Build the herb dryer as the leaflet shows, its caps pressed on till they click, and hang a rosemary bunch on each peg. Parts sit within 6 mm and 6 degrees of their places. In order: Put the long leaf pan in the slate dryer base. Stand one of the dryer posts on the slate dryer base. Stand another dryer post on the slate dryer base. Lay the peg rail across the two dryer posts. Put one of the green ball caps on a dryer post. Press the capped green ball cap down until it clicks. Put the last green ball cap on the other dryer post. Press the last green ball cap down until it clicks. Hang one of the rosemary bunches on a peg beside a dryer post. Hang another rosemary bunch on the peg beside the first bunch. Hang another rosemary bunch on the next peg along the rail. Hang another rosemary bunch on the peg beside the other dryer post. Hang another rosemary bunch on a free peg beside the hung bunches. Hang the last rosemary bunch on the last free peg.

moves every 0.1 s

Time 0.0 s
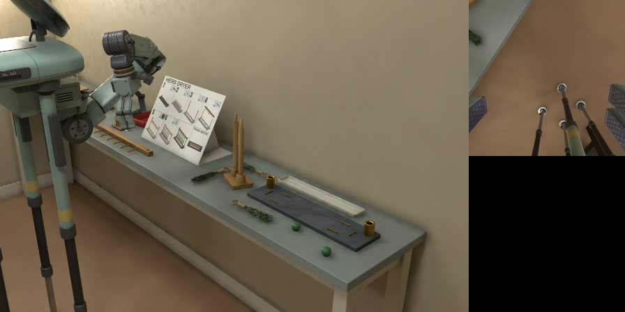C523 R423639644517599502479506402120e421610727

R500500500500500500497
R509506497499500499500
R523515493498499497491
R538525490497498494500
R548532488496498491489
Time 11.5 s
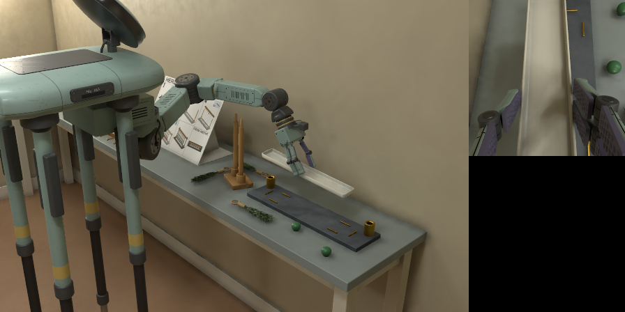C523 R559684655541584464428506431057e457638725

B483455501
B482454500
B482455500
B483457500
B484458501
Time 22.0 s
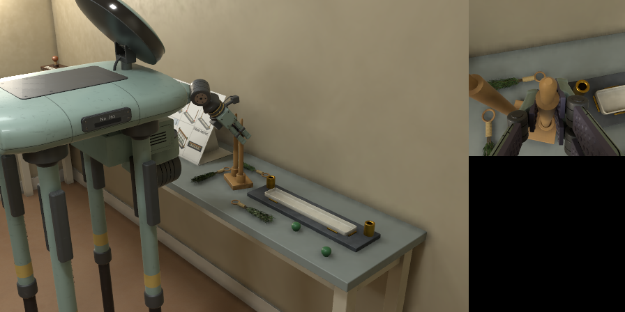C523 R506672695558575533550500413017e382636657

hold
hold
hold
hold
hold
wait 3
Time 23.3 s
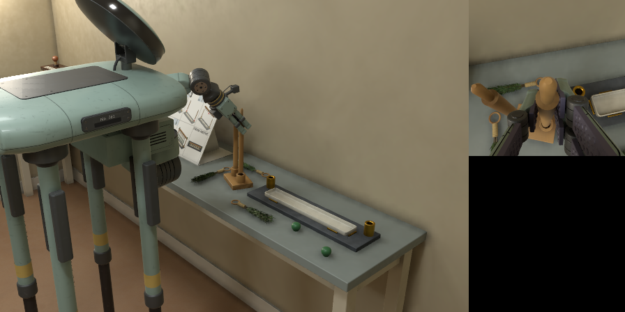C523 R506663695558575533550500413016e384631657

R517484485500504500500
R531491474500506500500
R541496466499508500500
R547500461499510501500e537490523
R548502458500511500500e544503529
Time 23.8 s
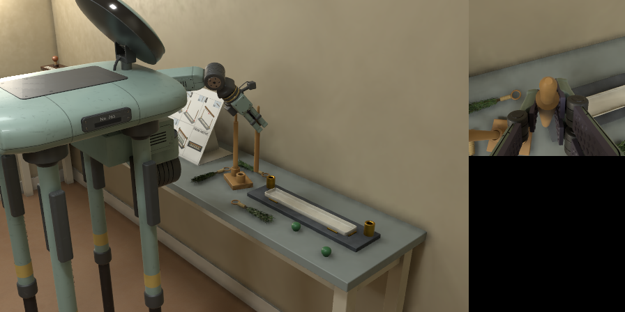C523 R522657682560575526539500408016e396625664

R549503457500511500500e547502527
R549503457499510499500e550498522
R548501458499510499500e553504522
R549500456500510499500e557503519
R547499457500510500500e556498512
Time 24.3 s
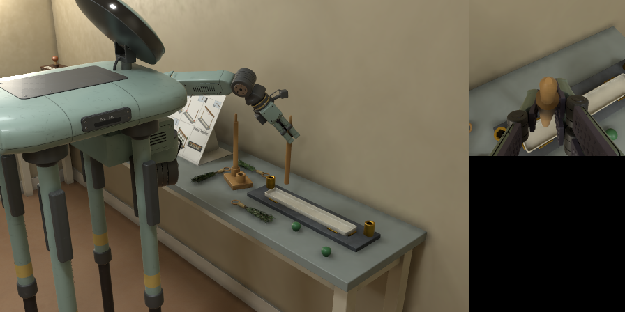C523 R548658660564575513521499402016e423626677

R546498457500510500500e560506511
R547497455500510499500e562508508
R547498456500509499500
R547498455500509499500
R545498456500508499500e556497490
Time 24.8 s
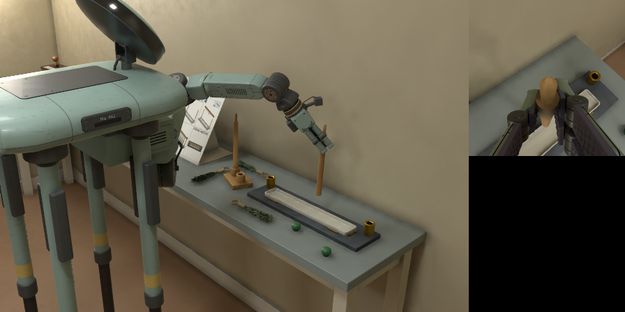C523 R572657637565576503505499400016e454626678

R546499455500508499500e561511490
R546501455500508499500e560513487
R546503455500508499500
R543503457500508499500
R539503460500507499500
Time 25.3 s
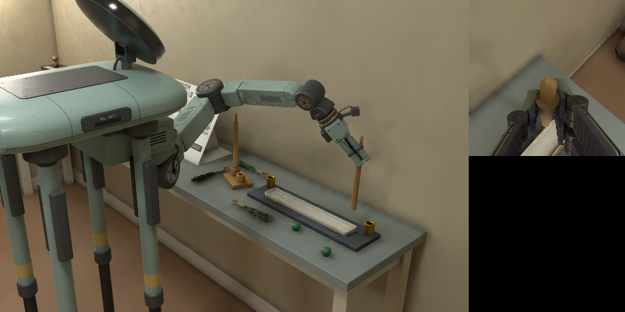C523 R594657616565575494492499400016e484629670

R531503469500505498500
R518501483
R506500494500501499500
hold
hold
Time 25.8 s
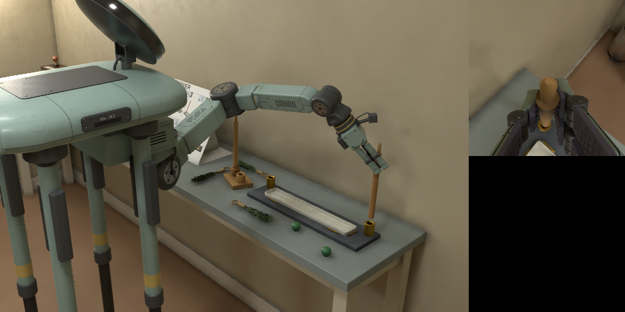C523 R604658605566575490486500401016e493629665

hold
hold
R500505502
R500511503
R500515503
R500515501
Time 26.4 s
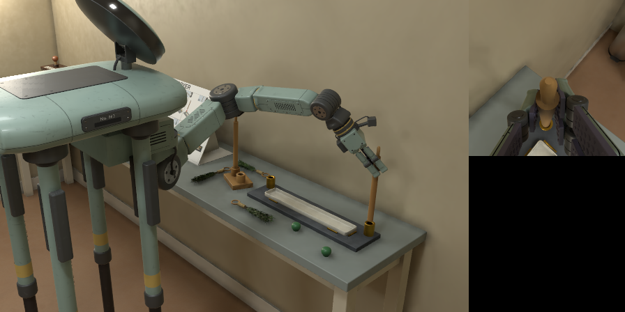C523 R604662606566575490486500401016e492631666

R500516500
R500519500
R501522501
R500521500
R500514500
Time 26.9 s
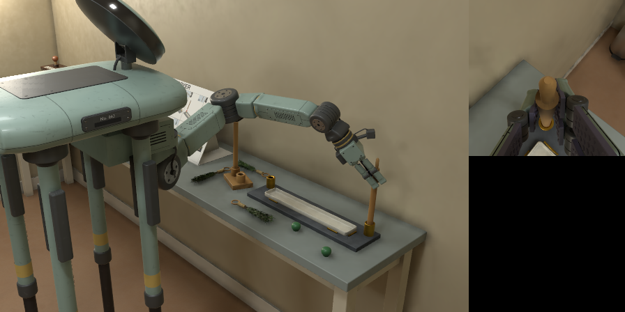C523 R605672606566575490486499401016e493635667

hold
R500500500500500501500
hold
hold
R500500500500500500523
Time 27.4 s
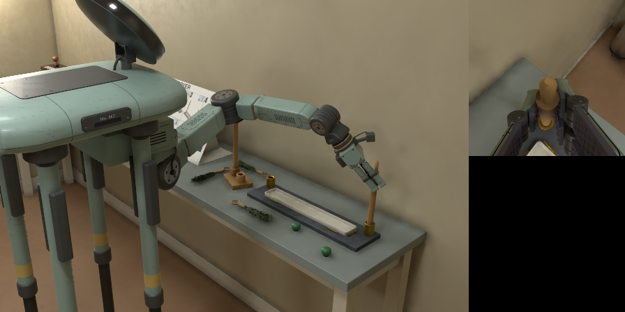C523 R605673606566575490486499401016e493636667

hold
hold
hold
hold
hold
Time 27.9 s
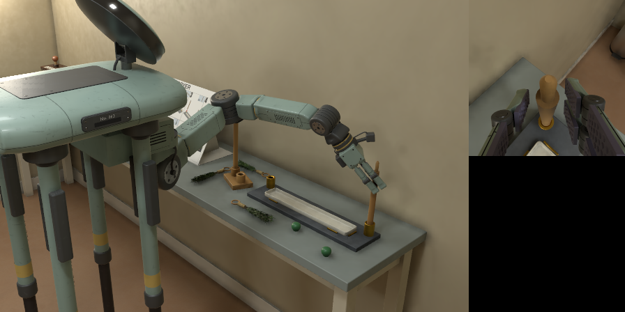C523 R605673606566575490486499401040e493636667

R498498500
R492491502
R485482503
R481477504
R480476504
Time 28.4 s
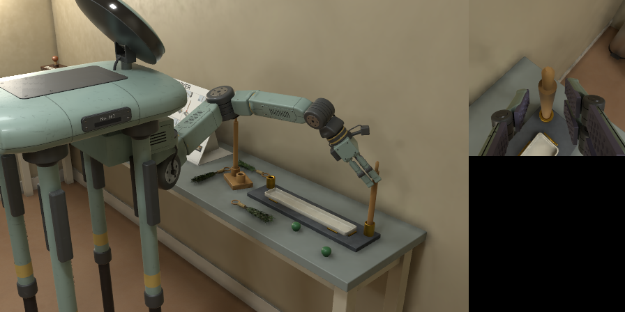C523 R599667607566575490486499401040e488633669

R480477504
R481476503502500502504
R488478503505499504500
R496481502508498506506e511485487
R502481501511494508500e524489480
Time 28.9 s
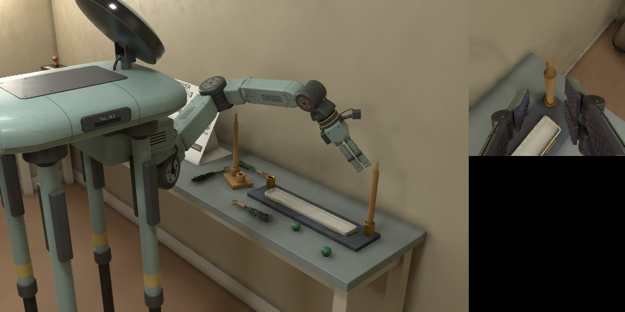C523 R592656609562578495487505401040e485625668

R504479499513492509500e533492474
R502480499512494507500e527492477
R498486502508499505500e514496487
R490493508501508503500e493508509
R481499512494516500500e479523526
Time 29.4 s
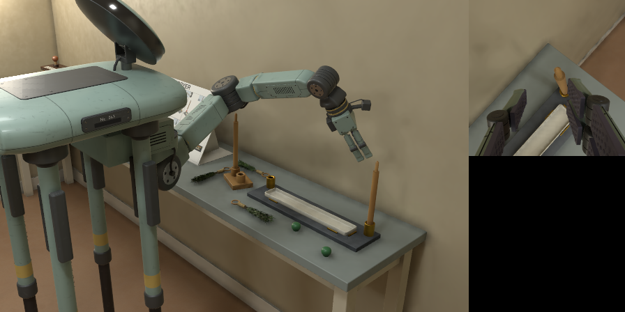C523 R591648610553584509489518402046e494624661

R474503515489522497500
R471504515486524495500e458544540
R472504515486523493500e459547534
R476504512488519492500
R486503507492511495500
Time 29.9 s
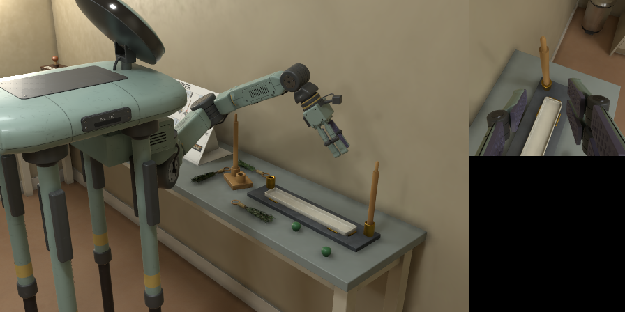C523 R578649617558576471454502411046e475645678

R495501503497505498500
hold
R500500500500500500500
R501500500
R502494500501499499500
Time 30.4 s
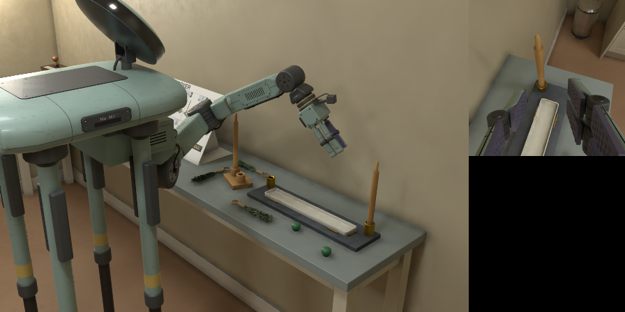C523 R576650618558574467450500413046e474648679

R503486500
R503483500501499498500
R503485500501499498500
R502491500
hold
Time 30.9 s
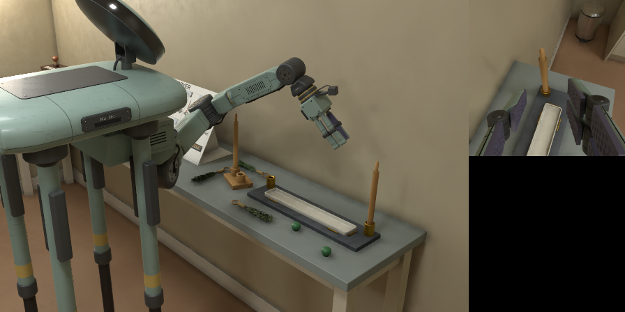C523 R578643618560573469451503413046e475644678

hold
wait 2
B500503500
B500506500
B500510500
B500513500
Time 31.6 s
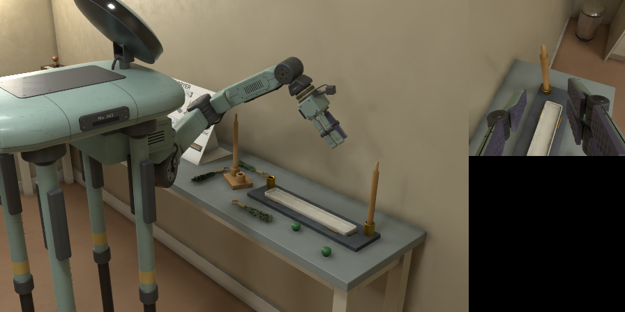C523 R576643620560573469451503413046e473644680

B500517500
B500520500
B500523500
B501526500
B501528500
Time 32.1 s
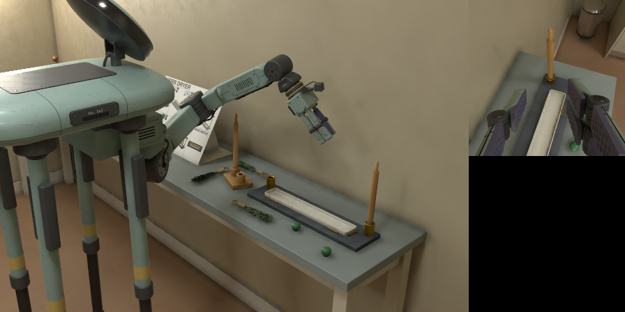C523 R569643627560573469451503413046e466644688

B500531500
B500535500
B500537500
B501538500
B501540500
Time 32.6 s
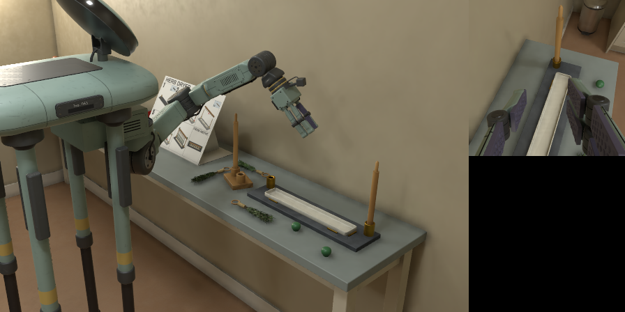C523 R557643640560573469451503413046e454644701

B500542500
B500544500
B500545500
B501545500
B501546500
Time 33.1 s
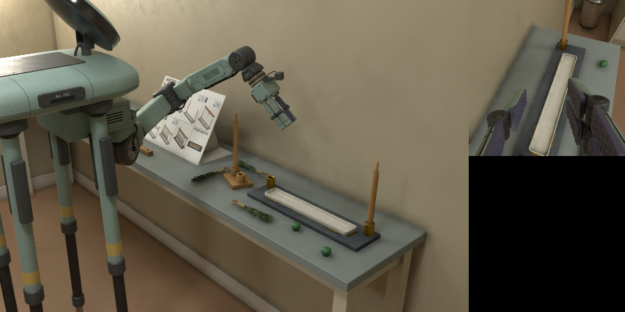C523 R540643659560573469451503413046e439644718

B501547500
B500548500
B500547500
B500547500
B501546500
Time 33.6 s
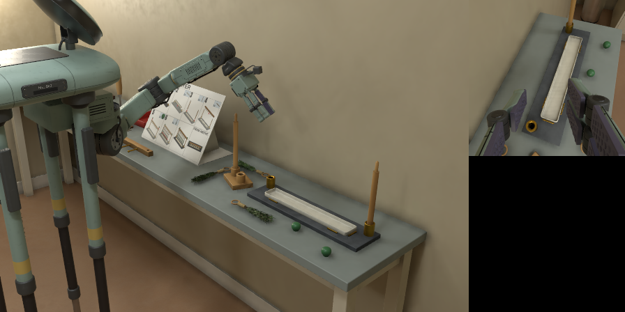C523 R524643677560573469451503413046e423644736

B501546500
B501546500
B500544500
B500543500
B500541500
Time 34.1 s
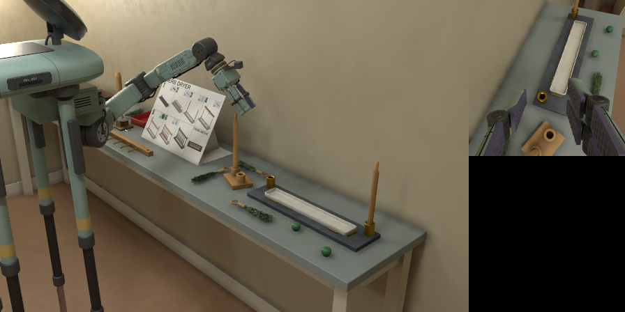C523 R508643694560573469451503413046e407644753

B501539500
B501537500
B500534500
B500532500
B500529500
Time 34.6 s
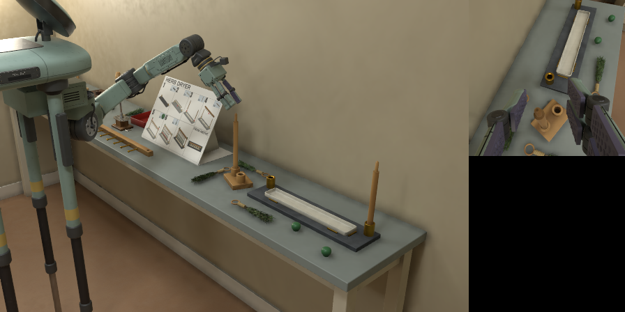C523 R496643708560573469451503413046e395644767

B501527500
B500524500
B500521500
B500517500
B500514500
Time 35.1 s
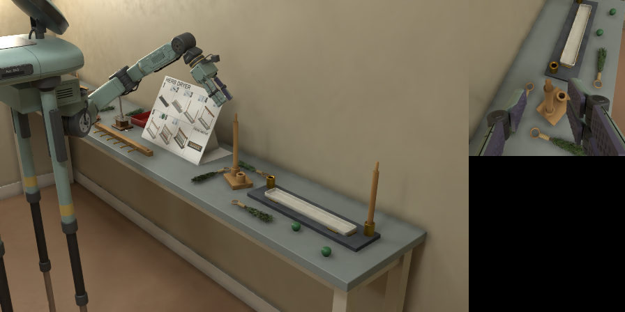C523 R489643716560573469451503413046e387644776

B500511500
B500508500
hold
hold
hold
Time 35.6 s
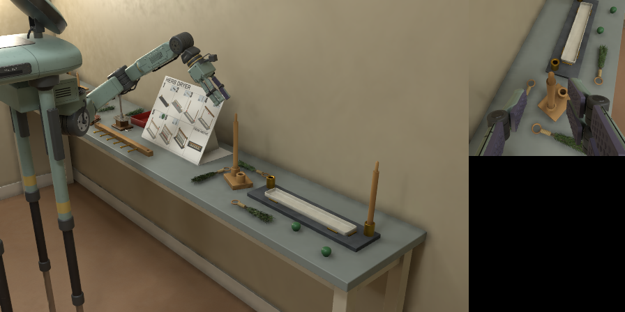C523 R487643718560573469451503413046e384644779

hold
hold
R498506500
R497513499500501501500
R495517501499502502500
R494516502498503502500
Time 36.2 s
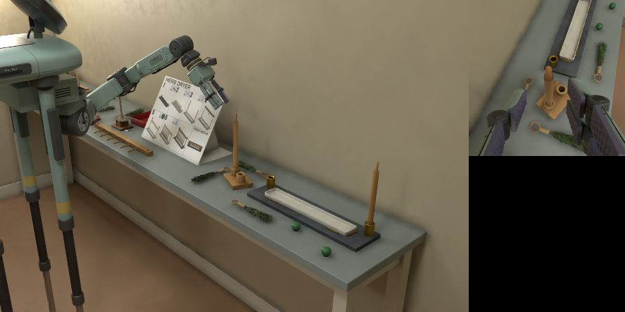C523 R486647718559574468450502413046e383646779

R496511502
R498504500499501501500
hold
hold
R508512495
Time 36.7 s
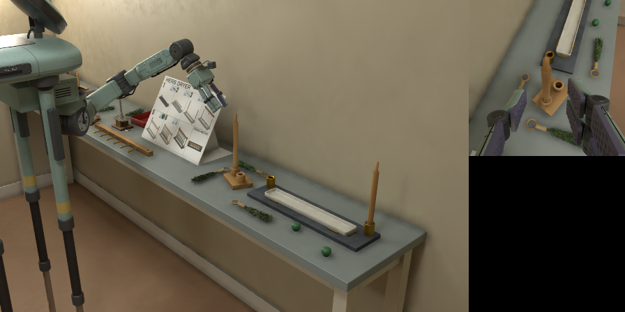C523 R485650718557574465448500414046e382649780

R516525490
R521531488499500500500
R519529489
R517525489
R515521490
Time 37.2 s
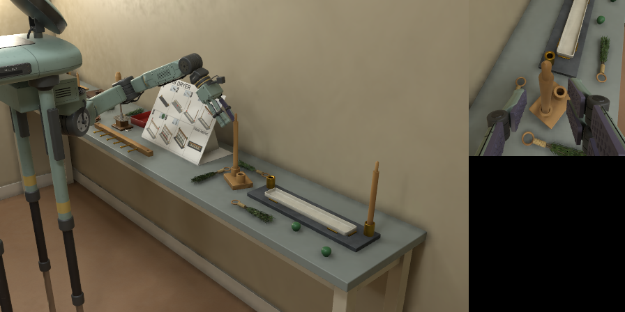C523 R494663713557574465448499414046e389655778

R513517492
R512516493
R511515493
R510513494
R506508496
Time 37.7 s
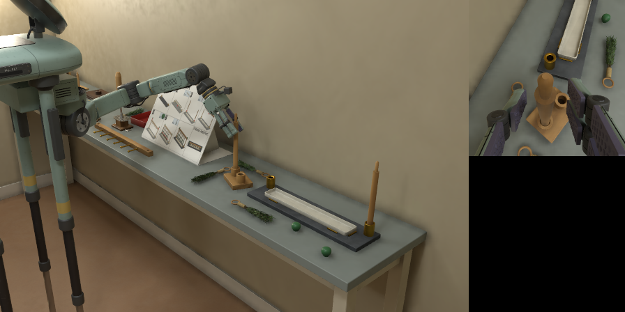C523 R500671709557574465448499414046e393658776

hold
R500500500
R500500500500500500467
R500500500
hold
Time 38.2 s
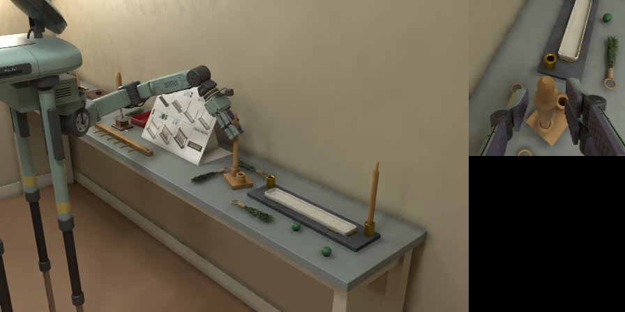C523 R501672709557574465449499414038e394658776

hold
hold
hold
hold
hold
R500500500500500500494
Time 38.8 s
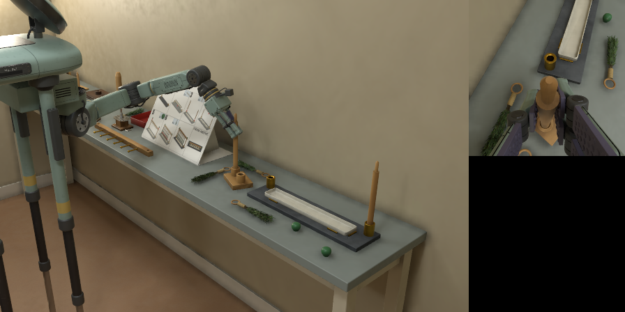C523 R501672709557574465448499414016e394658776

hold
hold
hold
hold
R500486500
R500473500
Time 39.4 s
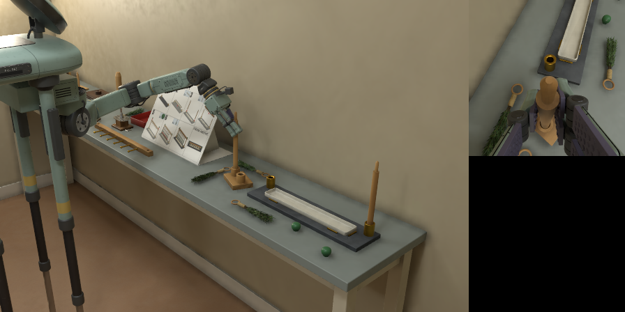C523 R501669709557574465448499414016e394657776

R500465500
R502467498500499500500
R510476493500496500500
R520486485500493500500
R533496474500488500500e530484478
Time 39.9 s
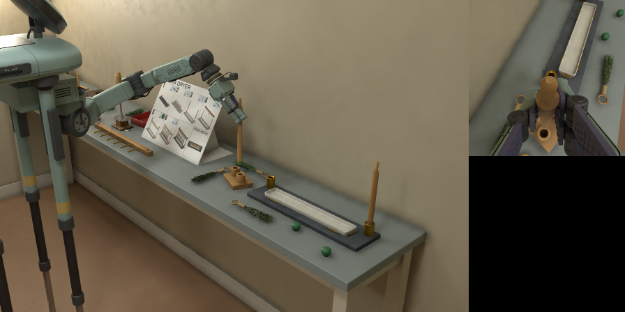C523 R506656705559574469454499411016e400647772

R543501466500484499500e540483468
R550502462500482499500
R551501463500482499500
R543502470500485499500
R533504477500488498500
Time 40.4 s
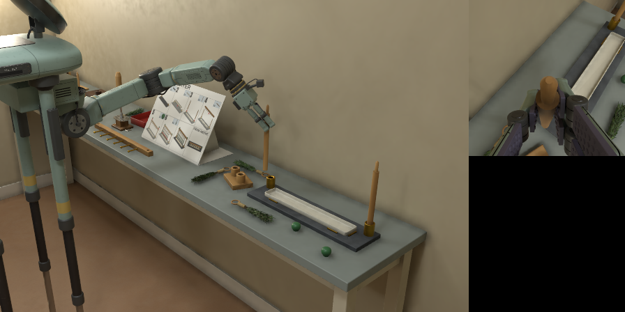C523 R530658687565574486481499402016e421638752

R518503489500493498500
hold
hold
hold
hold
hold
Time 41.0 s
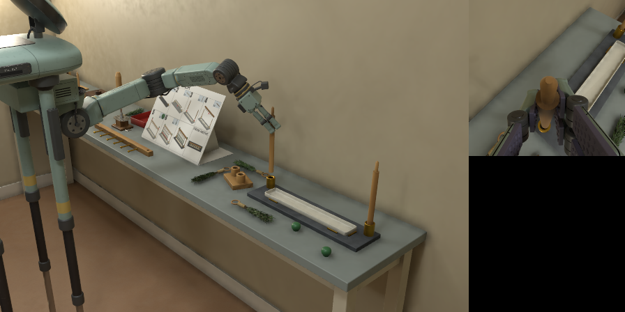C523 R533658686567573489485499401016e424637747

R500501500
R501501500
hold
hold
hold
R500506501
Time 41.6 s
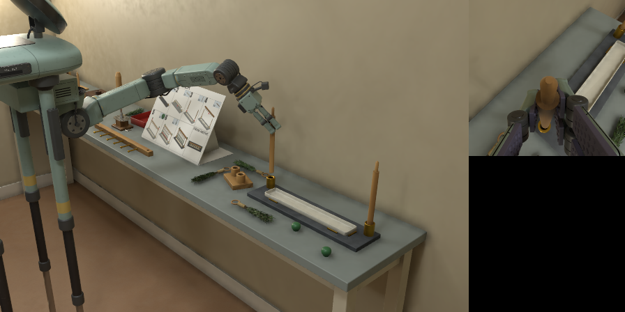C523 R533658686567573489485499401016e424637747

R500512502500500501500
R501515502
R501514501
R500516500
R499519500
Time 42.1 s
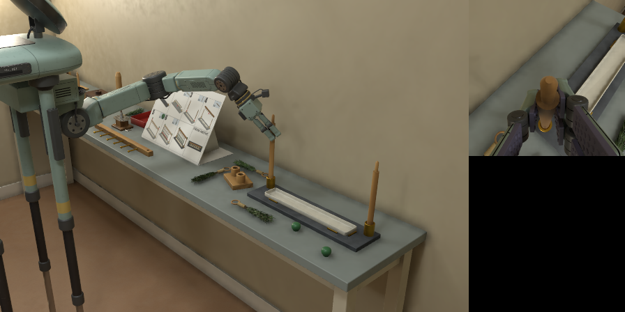C523 R533666686566574489485499401016e424641748

R499523500
R500522500
R500515500
hold
hold
hold
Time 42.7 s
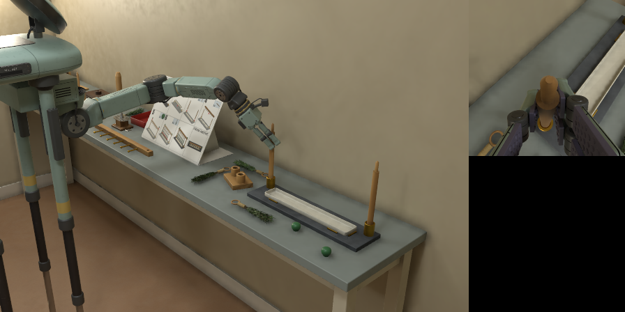C523 R533673686567574489485499401016e424645750

R500500500500500501524
hold
hold
hold
hold
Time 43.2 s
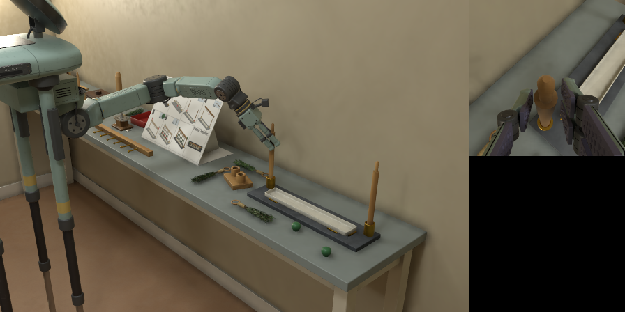C523 R533674686566574489485499401031e424644750

hold
R496495500
R488487502
R481479503
R478476504
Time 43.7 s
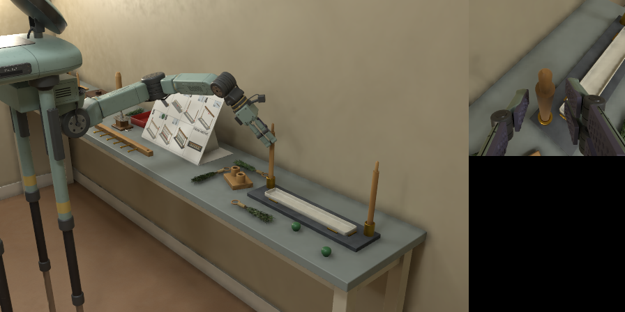C523 R529669687566574489485499401040e421642752

R478478505
R478482508501500500500
R473487515503500501500
R466493527506501502500
R460498536509502503500
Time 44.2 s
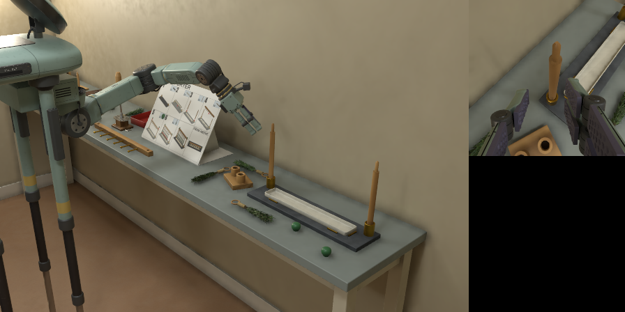C523 R515660693566575492485503401040e412636760

R456502542511502504500
R454504545511502504500e459497528
R453505547511503505500
R454506546511503505500
R453505547511503505503
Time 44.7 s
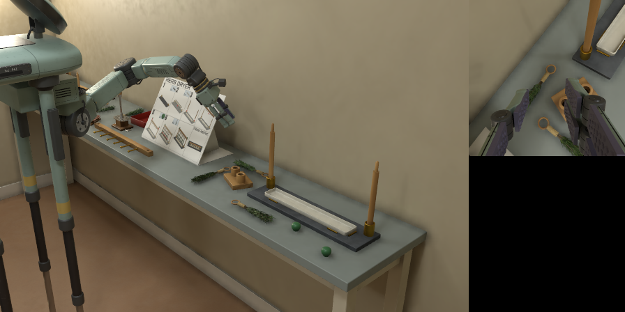C523 R494662713561579503480519404040e390634774

R453506546510503506500
R452506547510503506500
R452506547510503506500
R452505546509504506500
R451506546508504507500e447510508
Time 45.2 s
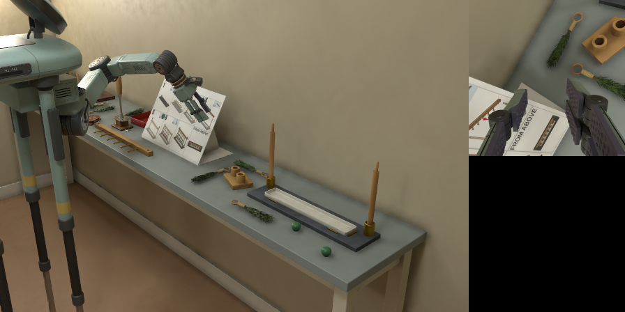C523 R467665739554583514472534410043e363635782

R451505546507504507500e447513505
R452505544506504508500
R451504544505504508500
R450504543504504508503
R449504543503504507500
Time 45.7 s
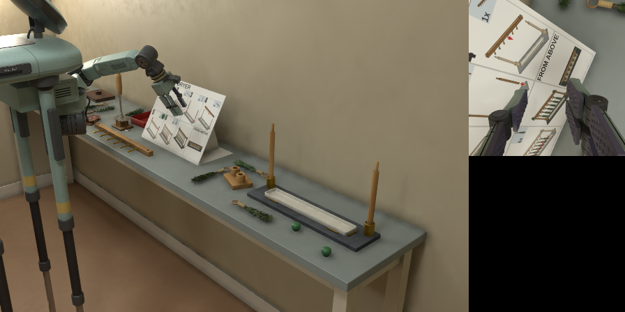C523 R441667761545587519461539417043e334642782

R450505542501505508500
R450505542500505508500
R450504541498506508500
R449504540497506508500e465517486
R448505541496506508500e469517486
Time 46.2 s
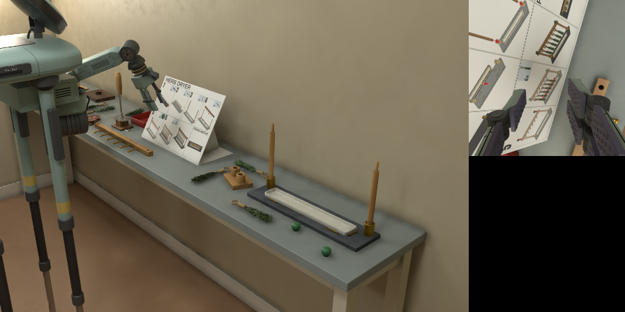C523 R415669782535592514448532421046e312651775

R447507541495507507500e469508483
R447507540493507506500e469499481
R448507538491507505500e472487480
R447508538490507504500e477486482
R447509537489508503500e482483484
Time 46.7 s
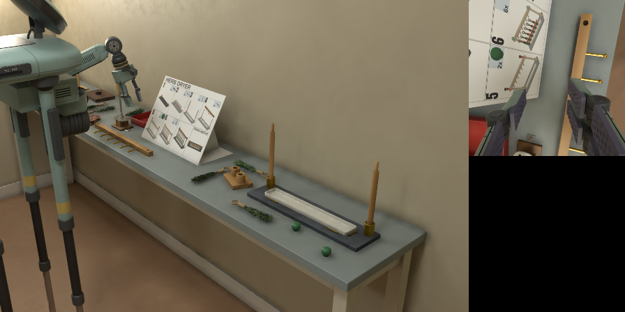C523 R391672800528596499437518425046e297650766

R448510535488508501500e489480488
R447511535487507499500e494480492
R452511532487506498500e501481497
R456511529488506498500e507479501
R470508520492505498500e509482503
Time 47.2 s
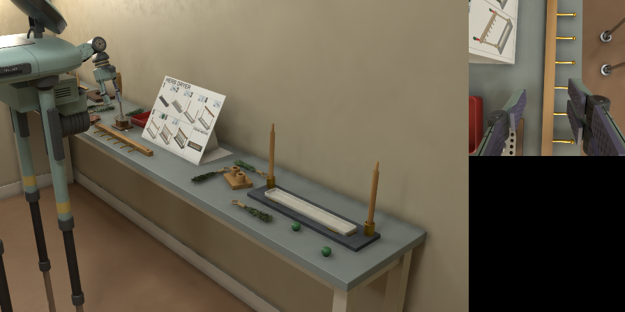C523 R362678818528592472427501432046e295641762

R485503510
hold
hold
hold
hold
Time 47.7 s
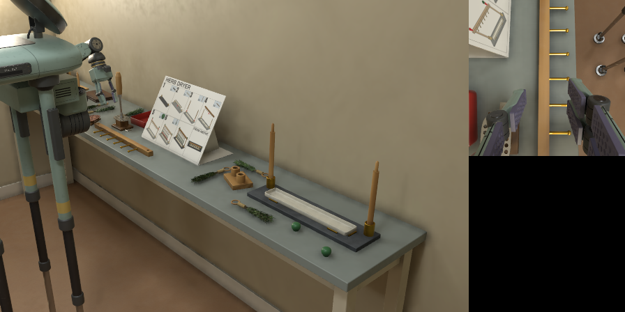C523 R358679821528591468425500433046e297638763

R505513496
R510526491
R513535488
R514536487
R514538486
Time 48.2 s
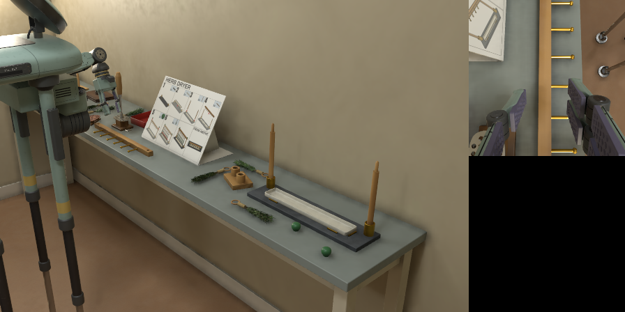C523 R363691817528591469425500433046e294644762

R514538486
R513534488
R512531489
R510528490e499509500
R508524492e499508500
